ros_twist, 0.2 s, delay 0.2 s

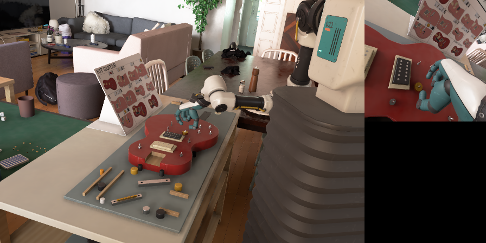R 338 -382 79, 0 0 -100, 63 -78 0, 19, tips 17 23 107, 17 71 108, 6 43 71, -10 41 62, -22 40 56. Base. Camera 611 739 604, -20 -90 -40, -98 18 9

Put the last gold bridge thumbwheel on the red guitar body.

twist: {linear: {x: -0.070, y: -0.195, z: 0.025}, angular: {x: -0.01, y: -0.01, z: -0.72}}
gripper: {position: 0.019}
thumb: {thumb_x: 0.000, thumb_y: 0.000, thumb_z: 0.000}
index: {index_x: 0.000, index_y: 0.000, index_z: 0.000}
middle: {middle_x: 0.000, middle_y: 0.000, middle_z: 0.000}
ring: {ring_x: 0.000, ring_y: 0.000, ring_z: 0.000}
little: {little_x: 0.000, little_y: 0.000, little_z: 0.000}
cmd_vel: {linear: {x: 0.000, y: 0.000}, angular: {z: 0.00}}
